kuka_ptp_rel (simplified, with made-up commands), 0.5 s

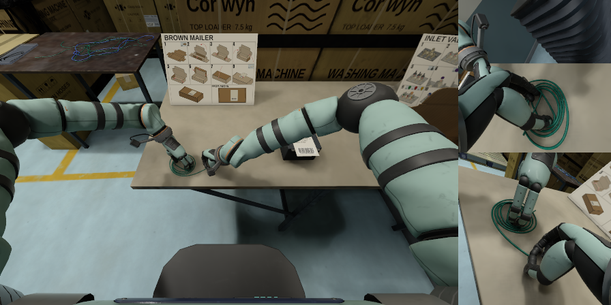R joints 93 26 -110 96 44 -33 110, 436 83 877, -15 23 -96, 83 56 0, 0, tips 15 32 90, 16 42 92, 5 37 59. L joints 83 55 -103 83 -57 67 60, 448 178 892, 0 0 -100, 50 87 0, 39, tips 13 -14 105, 18 -66 105, 3 -65 105. Torso joints 294. Base. Head 0 49. Camera 109 1 1414, 60 0 -80, 0 -100 0

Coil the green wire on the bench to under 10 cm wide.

R: PTP_REL {A1 0.55, A2 1.34, A3 -0.04, A4 0.96, A5 0.44, A6 1.02, A7 -0.49}
R: SET_middle({middle_x 0.1, middle_y 0.1, middle_z -3.6})
L: PTP_REL {A1 0.03, A2 0.04, A3 -0.01, A4 0.12, A5 -0.02, A6 -0.08, A7 0.09}
L: GRIP(48.9)
L: SET_thumb({thumb_x -0.9, thumb_y 1.1, thumb_z -0.3})
L: SET_middle({middle_x 1.3, middle_y -1.2, middle_z 0.3})
